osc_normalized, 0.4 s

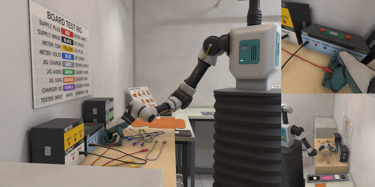R 473 -489 866, 39 22 -90, 50 -87 1, 10, tips 18 29 106, 18 65 108, 6 43 74, -10 40 66, -21 39 60. Base. Camera 1228 266 1198, -79 -61 -8, -61 79 -1

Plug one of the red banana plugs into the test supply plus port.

[-0.004, 0.002, 0.000, 0.000, 0.000, 0.000, 0.94, 0.000, 0.039, -0.005, 0.000, -0.031, -0.001, 0.000, 0.000, 0.000, 0.000, 0.000, 0.000, 0.000, 0.000, 0.000, 0.000, 0.000, 0.000]
